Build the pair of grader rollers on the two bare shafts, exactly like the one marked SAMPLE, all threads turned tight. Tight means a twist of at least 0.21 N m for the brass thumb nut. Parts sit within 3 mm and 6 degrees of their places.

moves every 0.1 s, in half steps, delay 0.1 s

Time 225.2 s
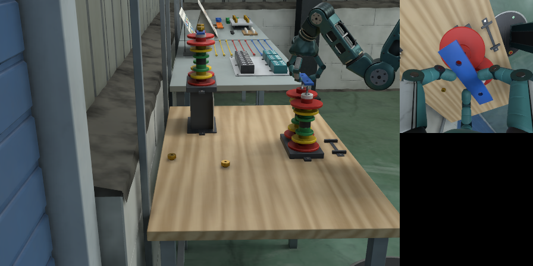C520 R588603648500600500550500414041t500471635i527515636m476514635e642590614

hold
hold
hold
hold
hold
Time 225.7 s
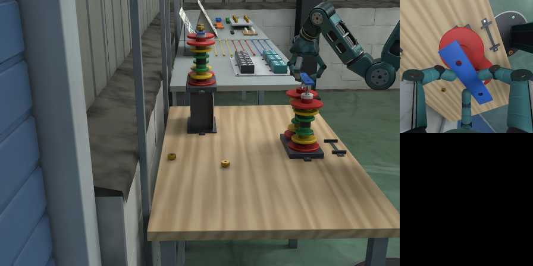C520 R588603648500600500550500413041t500471635i527515636m476514635e642590614

R502500499
R500504497
R499510498
R497510500
R499510498
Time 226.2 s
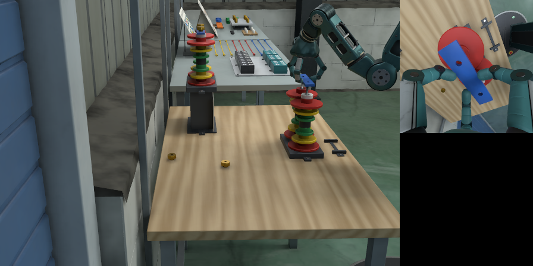C520 R588605648500600500550500413041t500471635i527515636m476514635e643590614

R502510499
R502510499
R500510500
R500510500
R500510500
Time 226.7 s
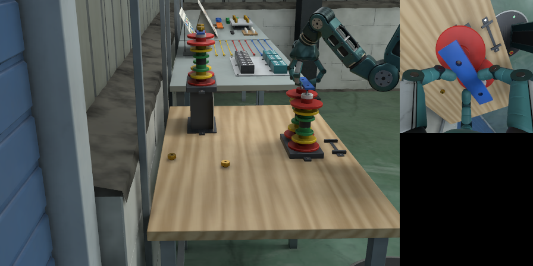C520 R588607647500600500550500413041t500471635i527515636m476514635e645591613

R500506500
R500502500
hold
R500500500
hold
R500504500
R500512500
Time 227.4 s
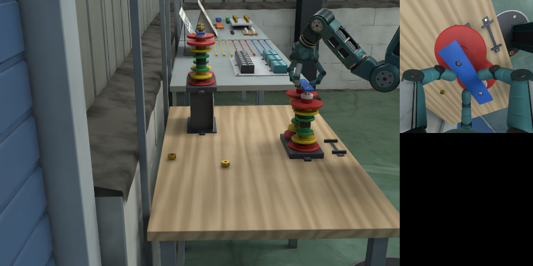C520 R588609647500600500550500413041t500471635i527515636m476514635e645591613

R500518500
R500520500
R500514500i494497497m503498498
R500506500t500499500i497498499m500500499
Rt500498501i499500500m497501501
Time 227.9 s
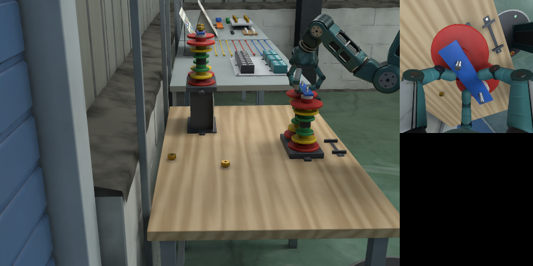C520 R588613647500600500550500413041t500471635i527516636m476514635e647592612

Rt500497501i500500501m496502501
Rt500498501m497502502
Rm497502502
Rm499501501
R500484500i498499499m503498499
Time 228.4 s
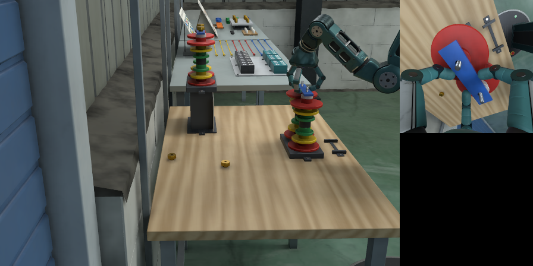C520 R588613647500600500550500413047t500469637i528516637m472516637e647592612

R500456500t500503499i495497498m506496497
R500436500t500505498i493496496m508495496
R502436499t500499500i501501500m498501500
R500452500t500498501m495503502
R500476500t500497501
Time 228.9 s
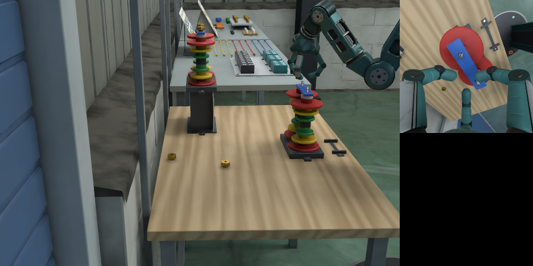C520 R588599647500600500550500413042t500470636i525514635m475514635e640589615

hold
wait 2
Rt500498502i502501502m498501502
Rt500488510i512507511m489506511
Rt500468517i528516517m472516517
Rt500456514i537522514m463521514
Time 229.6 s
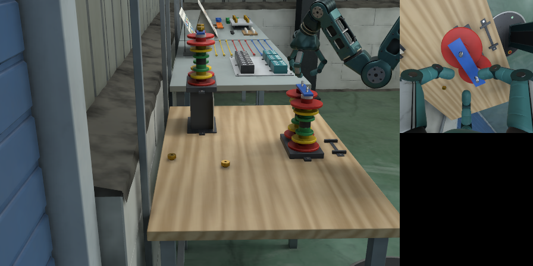C520 R588599647500600500550500413053t500465640i530517640m470518640e639589615

Ri533519505m467519505
Rt500482500
Rt500490498i509505498m491505498
Ri504502499
hold
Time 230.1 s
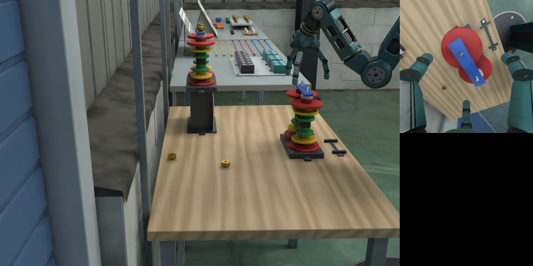C520 R588599647500600500550500413148t500418653i572541652m428541653e639589615

Rt500497499
R500496500t500510500i495497500m504498500
R500490500t500513500i490494500m509495500
R500486500t500512500i489494500m510494500
Rt500507500i490494500m509495500
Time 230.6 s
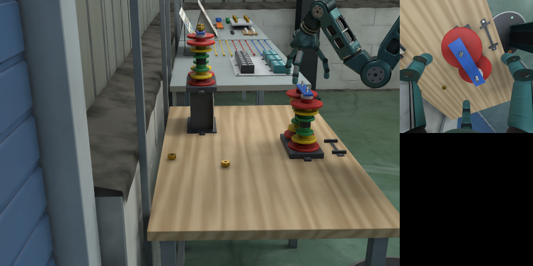C520 R588598647500600500550500413138t500424653i568539653m432539653e638588616

Rt500505500i490494500m509495500
Rt500504500i489494500m509495500
Rt500505500i490494500m509495500
Rt500507500i490494500m510495500
Rt500508500i489494500m510494500 B502500502
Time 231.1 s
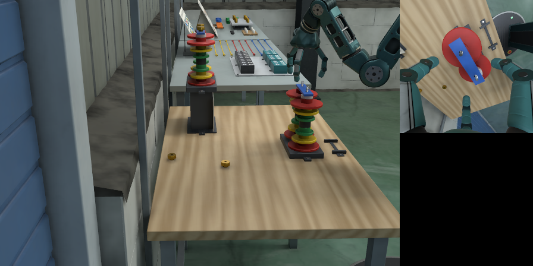C520 R588597647500600500550500413108t500434653i551530652m446531653e638588616

Rt500508500i490494500m510494500 B510500507
Rt500508500i490494500m510494500 B523500514
Rt500508500i490494500m510494500 B536500519
Rt500508500i490494500m510494500 B547500522
Rt500510500i490494500m511494500 B556501529
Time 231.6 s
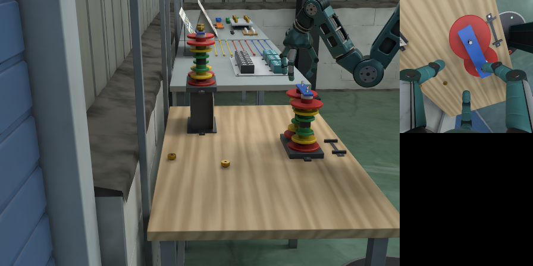C520 R575596643499600500556501417074t500448653i535520653m462522653e623588616

Rt500512500i496497500m510494500 B562501535
R498500497t500512500i496497500m505497500 B564501537
Rt500513500m504498500 B564501539
Rt500502499i496498499m504498499 B561501538
Rt500504498i492495497m508495497 B556501536
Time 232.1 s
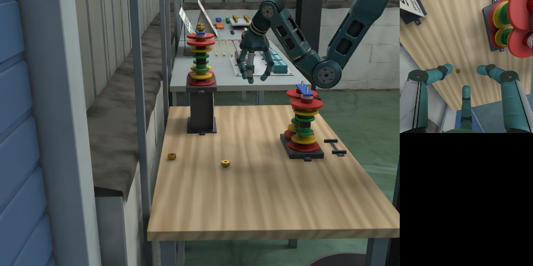C520 R536597634500600500567500426048t500465653i527516652m473516653e588588613

Rt500504500i499500500m501500500 B548500531
Rt500505500i498499500m502499500 B538500525
Rt500506499i496498499m505497498 B526499518
R507496502t500501501i503501501m497502501 B513499510
Rt500500501m496502501
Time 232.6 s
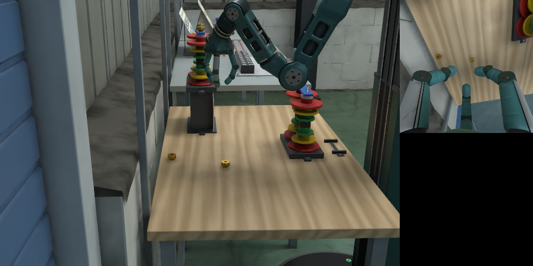C520 R513597625500600500573500432035t500471651i522512651m479512651e570588610

hold
hold
hold
hold
hold
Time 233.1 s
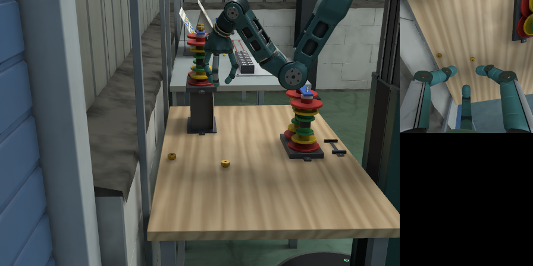C520 R513596625500600500574500432043t500470653i526515652m474515652e570588610

hold
hold
R502502499 B500500500
R500514500e500514500
R498530501e498530501
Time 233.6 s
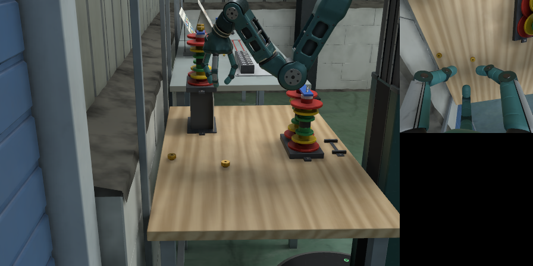C520 R513597625500600500574500432043t500470653i526515652m474515652e570588609

R498544501e500542500
R500546500e502544499
R502542499e500544500
R500530500e496536499
hold
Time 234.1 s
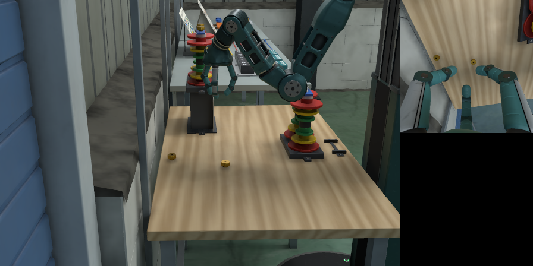C520 R513608625500600500574500432043t500470653i526515652m474515652e570600609

hold
hold
R502502499
hold
R494502500
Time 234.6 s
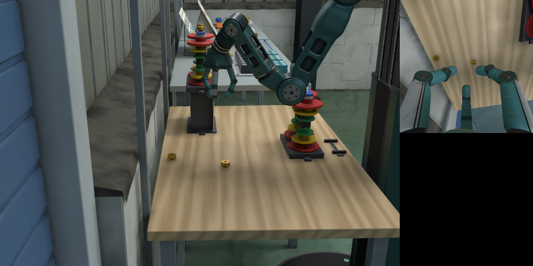C520 R513609625500600500574500432043t500470653i526515652m474515652e570600609

R470504499
R441510500
R416526501500502500500
R404546501500504500500
R406566501501504502500
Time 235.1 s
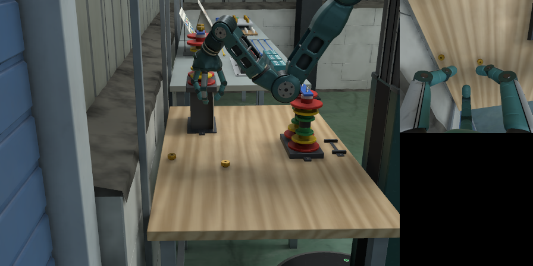C520 R500613625501600500573500432043t500470653i526515652m474515652e562596610

R416582500501504502500
R429594500501506502500
R437600501501506504500
R444604501499506504500
R452602501499506503500
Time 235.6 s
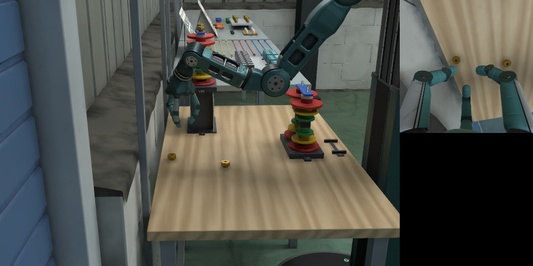C520 R480636625501600500570499429043t500470653i526515652m474515652e555591609

R468582500501506502500
R483558499501504504500
R494530500
hold
hold
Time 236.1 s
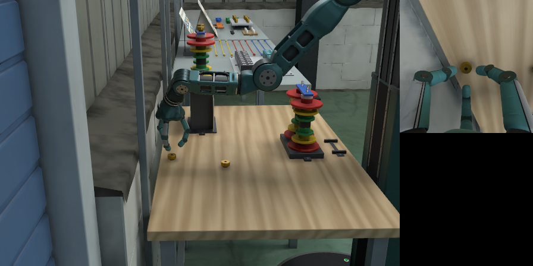C520 R473652625500600500568500426043t500470653i526515653m474515652e551588609

hold
R500502500
R500510500
R500520500t500501500i499500500
R498528501t500505499i495497499m505497499
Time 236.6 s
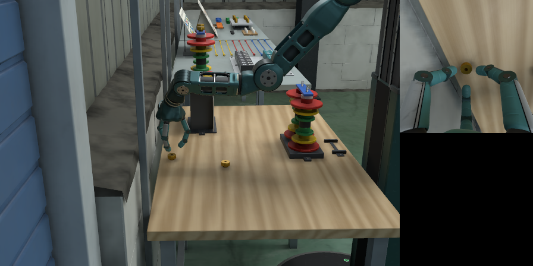C520 R474654625500600500568500426043t500470653i526515652m474515652e551588609

R498534501t500503500i498499500m502499500
R500536500t500505500i496498500m504498500
R500530500t500504500i496498500m504498500
R499518498t500505500
Rt500505500i496498500m504498500
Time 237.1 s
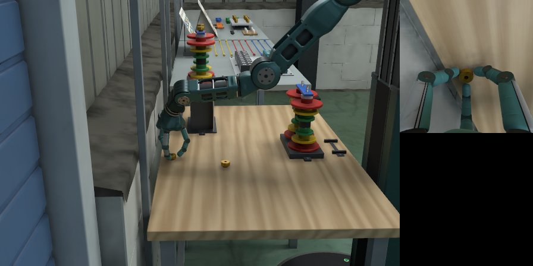C520 R473662625500600500568500426031t500476652i521512652m479512652e549586609

Rt500505500i496498500m504498500
Rt500500499i496498500m504498500
Rt500501500i499499500m501500500
Rt500505498i495497498m505497498
Rt500509497i491495496m508495496
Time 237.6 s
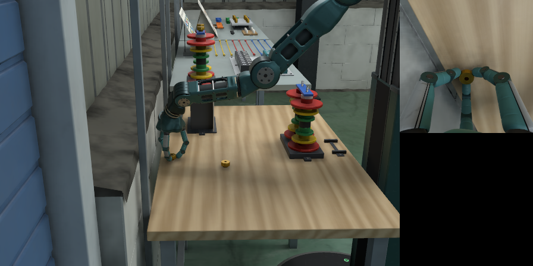C520 R473662625500600500568500426026t500479653i519511653m482511653e549586609

R501496502t500510496i489493494m511494494
R503474503
R508448504500502500500m510494495
R519422508
R535406518500502500500
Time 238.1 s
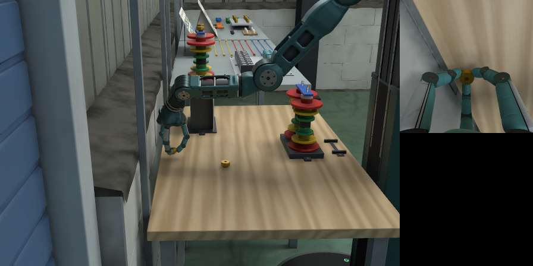C520 R475652626499600500567501426024t500480652i518510652m482510652e553590609

R552404525500504500500
R565414532499508498500
R578436540499510498500
R585458544499512498500
R575480537499512498500
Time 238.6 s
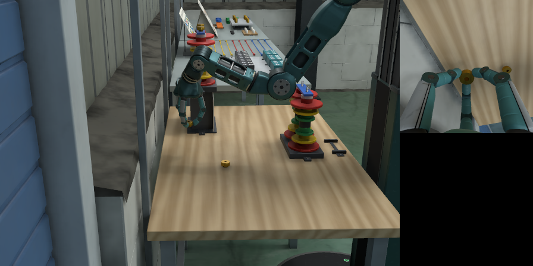C520 R493633635499600500561501421024t500480652i518510652m482510652e566598612

R553490527499510498500
R528498514
hold
R498500501501500497500
R498500501
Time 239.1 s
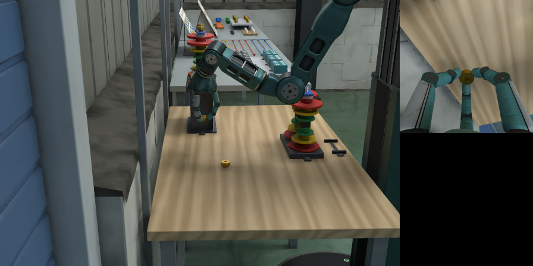C520 R500632638500600500558500418024t500480652i518510652m482510652e570600613

R500498500
R502492499e500492500
R500480500e500480500
R500466500e500466500
R500454500e498458501
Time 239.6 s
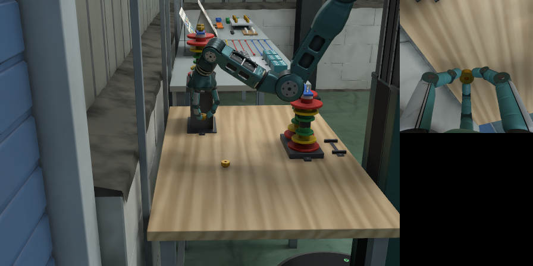C520 R500627638500600500558500419024t500480652i518510652m482510652e570596613

R500444500e496454501
R500450500e496456501
R500456500e498458501
R500460500e500460500
R500458500e500460500
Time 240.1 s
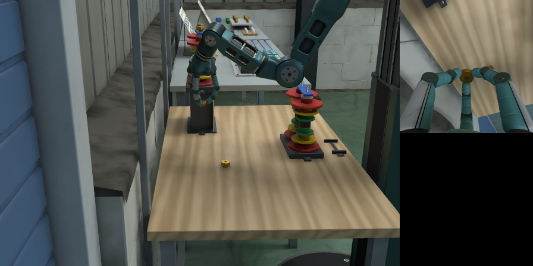C520 R500615638500600500558500419024t500480652i518510652m482510652e569585613

R500458500e500460500
R500460500e500460500
R500462500e502460499
R500460500e502458499
R502458499e500456500
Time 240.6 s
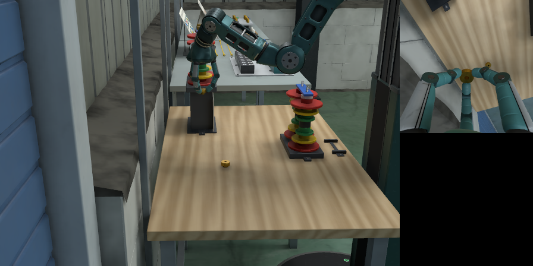C520 R500604638500600500558500419024t500480652i518510652m482510652e569574613

R500460500i490493495m509494496e502458499
R500472500i490493495m509493496e504462499
R500486500i490493495m509493495e504478499
Ri490493495m509493495
Ri490493495m509493495
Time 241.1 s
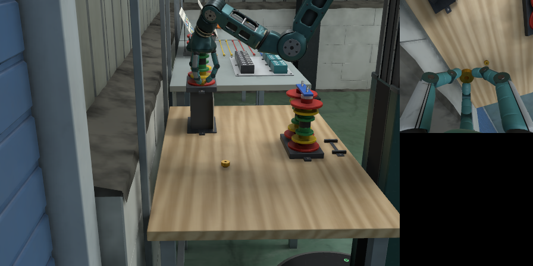C520 R500598638500600500558500419024t500480652i518510652m482510652e570566613

Ri490493495m509493495
Ri490493495m509493495
Ri490493495m509493495
Ri491493495m509493495 B496500500
Ri491493495m509493495 B487500500
Ri491493495m509493496 B476500500
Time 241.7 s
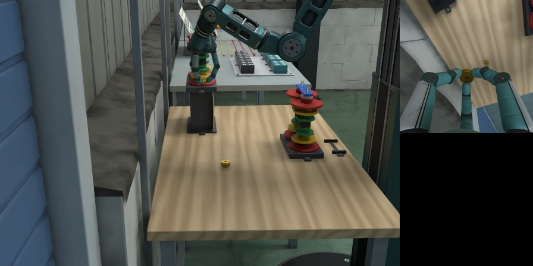C520 R501598638500600500558500419024t500480652i518510652m482510652e570566613

R508496499i491493495m509493496 B466500500
Ri491493495m509493496 B456500500
Ri491493495m509493495 B447500500
Ri491493495m509493495 B441500501
Ri491493495m509493495 B436500501
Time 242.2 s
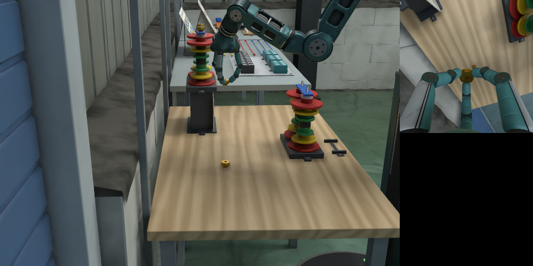C520 R523598638500600500558500419024t500480652i518510652m482510652e590566613

Ri491493495m509493495 B433500501
Ri491493495m509493495 B432500501
Ri491493495m509493495 B431500501
Ri491492495m509493495 B433500501
Ri491492496m509493496 B438500501
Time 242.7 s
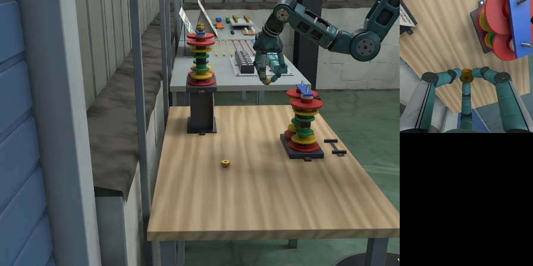C520 R562598637500600500558500419024t500480652i518510652m482510652e632566613

Ri491492496m509493496 B444500500
Ri491492496m509493496 B451500500
Ri491492495m509493495 B459500500
Ri491492495m509493495 B469500501
Ri491492495m509493495 B479500500
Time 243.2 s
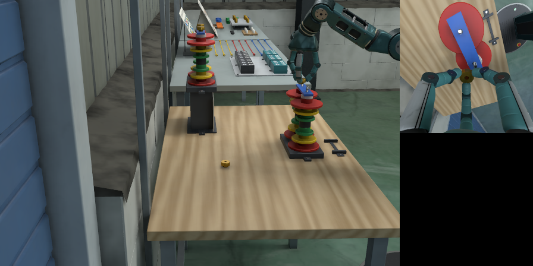C520 R587598637500600500559500419024t500480652i518510652m482510652e657566612

Ri491492495m509493495 B490500500
Ri491492495m509493495
Ri491492495m509493495
Ri491492495m509493495
Ri491492495m509493495
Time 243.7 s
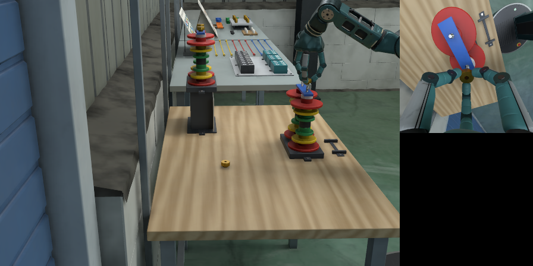C520 R589598637500600500559500419024t500480652i518510652m482510652e659566612

Ri491492495m509493495
Ri491492495m509493495
Ri491492495m509492495
Ri491492495m508492495
Ri491492495m508492495
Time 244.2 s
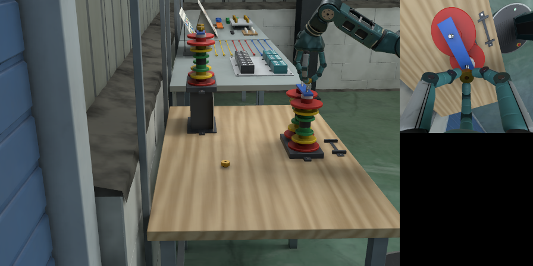C520 R589598637500600500559500419024t500480652i518510652m482510652e659566612

Ri491492495m508492495
R502500499i491492495m508492496
R504504499i491492495m508492496
R504508499i491492495m508492496
R502510499i491492495m509492495
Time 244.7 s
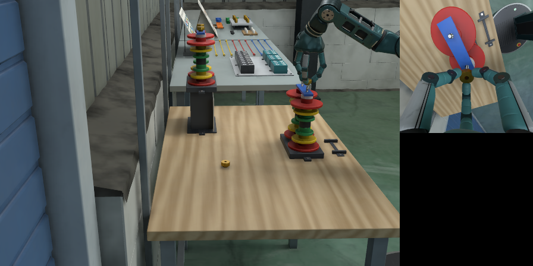C520 R590599637500600500559500419024t500480652i518510652m482510652e660567612

R502510499i491492495m509492495
R502510499i491492495m509492495
R500510500i491492495m509492495
R500512500t500509496i491492496m508492496
R500516500i491492495m508492495
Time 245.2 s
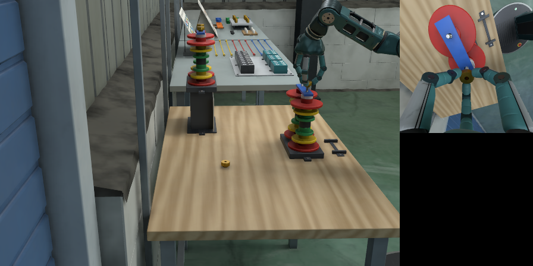C520 R590601637499600500558501419024t500481652i518510652m482510652e660567612

R500520500i491492495m509492495
R498500501i491492496m509492496
Ri492492496m509492496
Ri491492496m509492496
Ri491492495m509492495
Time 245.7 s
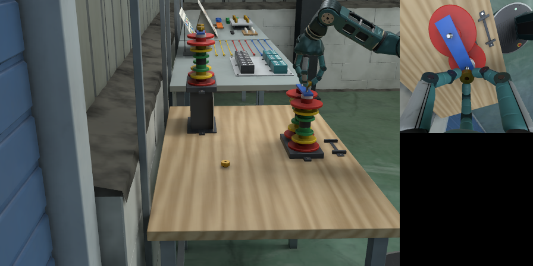C520 R589601637500600500558500419024t500481652i518511652m482510652e660567612

Ri491492495m509492495
Ri491492495m509492495
R502502499i491492495m509492495
Ri491492496m509492496
R502504499i491492496m509492496
